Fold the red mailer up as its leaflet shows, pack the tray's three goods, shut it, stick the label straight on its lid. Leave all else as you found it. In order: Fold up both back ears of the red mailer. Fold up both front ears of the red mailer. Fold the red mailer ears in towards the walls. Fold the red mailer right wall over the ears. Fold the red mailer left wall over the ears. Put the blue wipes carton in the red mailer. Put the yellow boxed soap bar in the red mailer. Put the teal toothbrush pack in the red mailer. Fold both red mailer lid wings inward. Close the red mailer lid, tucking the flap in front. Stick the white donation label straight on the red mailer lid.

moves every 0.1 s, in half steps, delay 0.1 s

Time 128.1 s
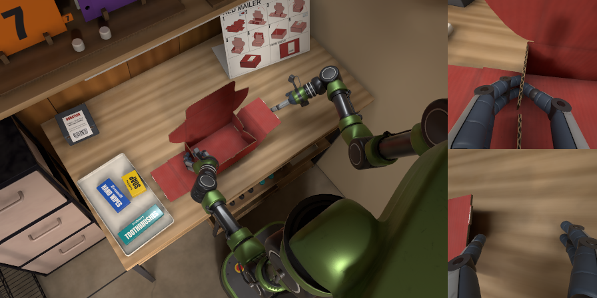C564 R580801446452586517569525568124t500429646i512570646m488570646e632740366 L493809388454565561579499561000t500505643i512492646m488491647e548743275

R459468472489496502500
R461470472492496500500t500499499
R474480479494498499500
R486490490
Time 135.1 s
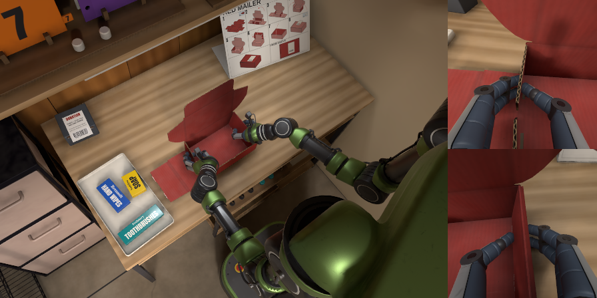C564 R540808420463574556581497558016t500480644i512514645m488514645e635743342 L492808388453563561581503559000t500505643i512491647m488491647e548743275

R501506502488496497500t500516494i500489495m500489496
R504508501482492498500t500517494i500488495m500488496
R506508499477488503500m500488496
R507506498475482510500t500518493i500488496m500488496
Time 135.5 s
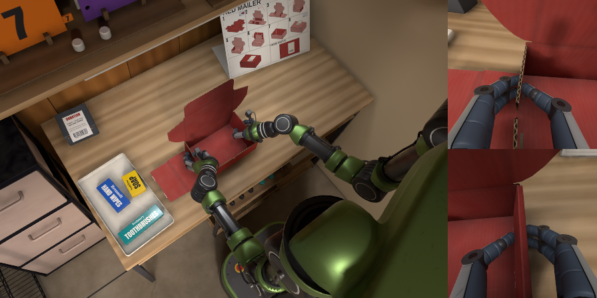C564 R540808420461579548579502561014t500482644i512512644m488512644e633743344 L492808388453563561581503559000t500505643i512491647m488491647e548743275

R507504496473480516500i500487496m500488496
R507502498478482515500t500519492i500486495m500487495 L506526493
R503502497485488511500 L503522495511494498500
R499502498499498504500t500520491i500486495m500486495 L503518495509494498500
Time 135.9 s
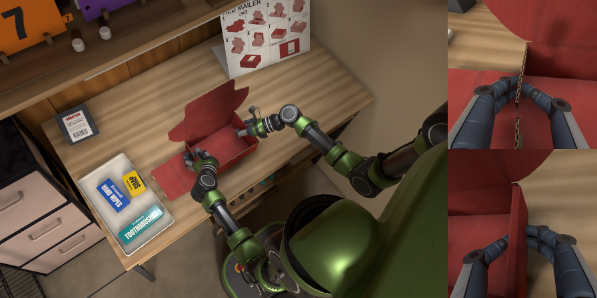C564 R541808420451580534572516568012t500482644i512511644m488511644e632743347 L492808388453564561581503559000t500505643i512492647m488491647e548743275

R492504498517508498500t500521490 L503514495509494496500
R488508499532518493500 L505510497509496496500
R486510499541524493500t500522489i500486495m500486494 L503504497508500500500
R488514497537522499500i500485494m500485494
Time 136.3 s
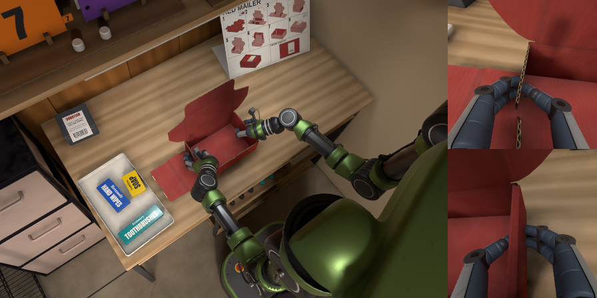C564 R540808420456575549578504563008t500485643i512511644m488510644e634743343 L492808388453565560579500562000t500505643i512492647m488490647e548743275

R493520496528514503500 L500504498
R497524497518506504500i500483493m500483493
R499530498t500518491 L502504500
R497532497
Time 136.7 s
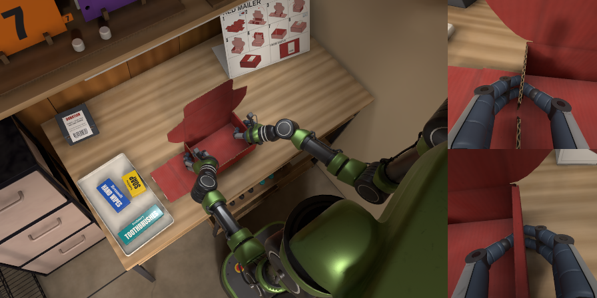C564 R540809421460571557581498559003t500488642i512508644m488508643e635743342 L492808388453564561579499562000t500505643i512492647m488491647e548743275

hold
hold
hold
R495526495514500503500 L505504503t500482489i500518491m500519491
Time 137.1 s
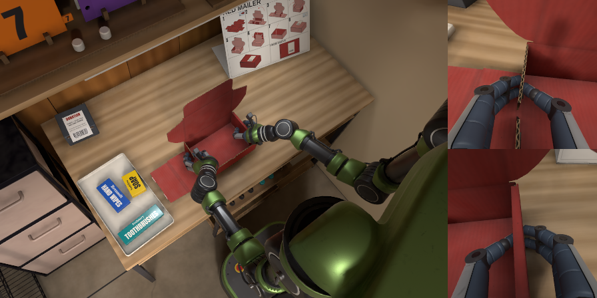C564 R540809421460572558581498559003t500488642i512508644m488508643e635743342 L492808388453564561579499562000t500505643i512492647m488491647e548743275

R493522494516500500500t500515493i500488495m500488496 L507506504t500493496i500507497m500507497
R491520494519500498500t500513495i500491497m500491497 L509506506t500501500i500499500m500499500
R489518493519500496500t500510496i500492497m500492497 L509500504502502500500t500502500i500498500m500498500
R487516493520500494500t500509497i500493498m500493498 L509464496497502495500t500503500i500498500m500496500
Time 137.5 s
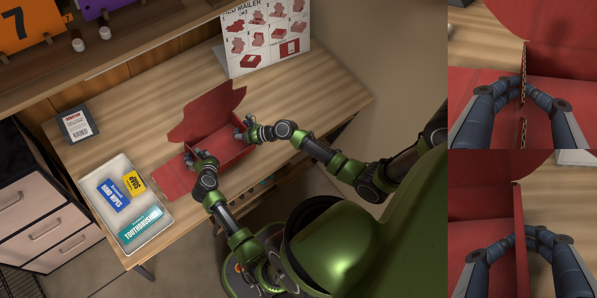C564 R540809420462571559580493560004t500487642i512509644m488508644e635743342 L494808388454565561579499561001t500507644i512489647m488489647e548743275

R487514493518502494500t500508497m500494498 L506424485491504487500t500503500i500497500m500496500
R489514495517502496500t500507498i500493498m500494499 L497392470486504482500t500513501i500490499m500490500
Rt500506498i500493497m500494498 L484392455481506477500t500521501i500481498m500483499
Rt500505499 L458422436478506472500t500527502i500475499m500477500
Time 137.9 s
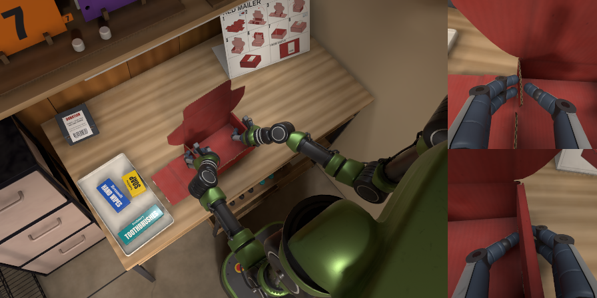C564 R538810420465569564580486559004t500489642i512511646m488510645e635743342 L494794384462573557580496559021t500518645i512480647m488480647e550743272

Rt500504499 L432454422476508470500t500527501i500475500m500474500
L414480413477510468500t500519500
Rt500504499i500492497 L406492412480510471500
L402500411486510474500
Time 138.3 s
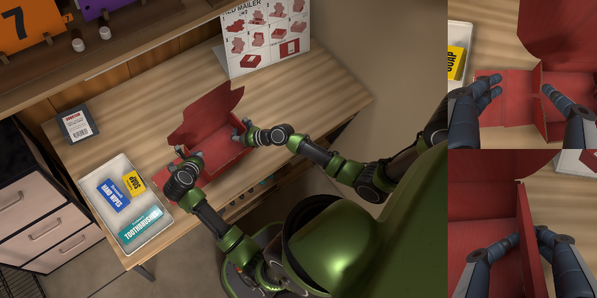C564 R538810420465567565580485558005t500489642i512511645m488510645e635743342 L482788370479585548582488556071t500544645i512456647m488456647e545743277

R500506498500500502500 L402506413491508479500t500502500
R502506499493498511500m500494498 L399512416497508487500
R506506501485498519500 L398518420504506493500
R507506504479498528500 L399522422511504498500
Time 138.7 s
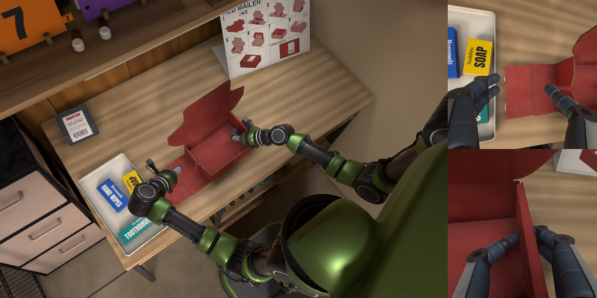C564 R538810420462568563581490558005t500489642i512511645m488510645e635743342 L465790356490588547583481552074t500546645i512455647m488455647e533742282

R509504504476500531500 L405524426513504499500
R511504505476500533500t500505499m500492497 L429530446511504498500
R511504505476500533500 L458536471507504496500
R509504504478498532500 L489536495
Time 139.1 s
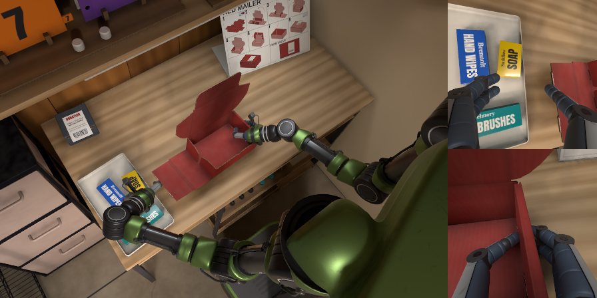C564 R539810421450569553580513558005t500488643i512511645m488510645e636743342 L451795346493584553584476548074t500546645i512455647m488455647e522740283

R509504504481500528500 L512528511
R508504502487500520500 L535518525
R504504499496500509500 L551510537
R499504496507500496500 L553504537
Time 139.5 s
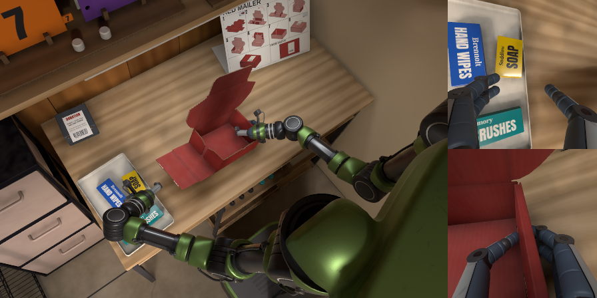C564 R540810422442567547578528556005t500488643i512510645m488510645e635743343 L455799349494584554584476548074t500546645i512455647m488455647e524740283

R496504493517500481500 L546502532499500498500
R494504490524500471500 L542500529497500497500
R492504490526500467500 L540496530495500495500
R494506492526500467500 L547492536493500494500
